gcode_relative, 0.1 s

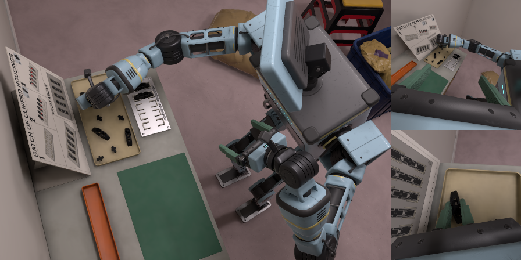R 663 -454 22, 9 -53 -84, -99 -17 0, 20. L 414 79 458, 15 -83 -54, -98 -19 2, 110. Base. Camera 891 389 1515, -32 -32 -89, -86 49 13

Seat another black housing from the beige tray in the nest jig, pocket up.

T1 G91 G1 X0.0 Y0.0 Z2.5 A0.0 B0.0 C0.0 S11.8
